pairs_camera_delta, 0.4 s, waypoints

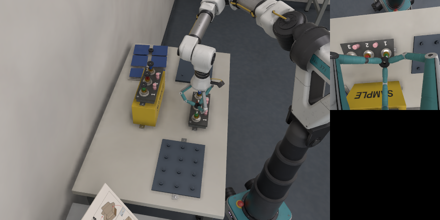R 144 -4 1326, -1 67 74, -71 52 -48, 22, tips 0 -17 167, 15 8 167, -16 9 167. Base. Camera 1063, 2 -67 -74

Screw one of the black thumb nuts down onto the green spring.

position x=-1 y=+9 z=+2 rotation rx=-0.1 ry=-2.3 rz=-1.8 grip=-15 thumb thumb_x=+0 thumb_y=+3 thumb_z=-1 index index_x=-7 index_y=-3 index_z=-4 middle middle_x=+7 middle_y=-3 middle_z=-3 | base forward=+0 left=+0 turn_left=+0.0
